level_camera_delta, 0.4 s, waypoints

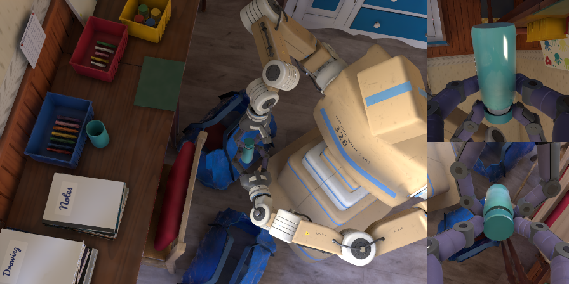R 178 1319 504, -2 98 -19, -95 -8 -30, 24, tips 0 -20 145, 0 21 146. L 177 1354 496, -16 24 96, -99 -4 -15, 26, tips 0 21 146, 0 -21 145. Camera 1508, 5 93 36, 100 -5 0

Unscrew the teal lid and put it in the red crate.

R490484513500501500484t500530485i500457474 L499501499500500500486t500472487i500542475
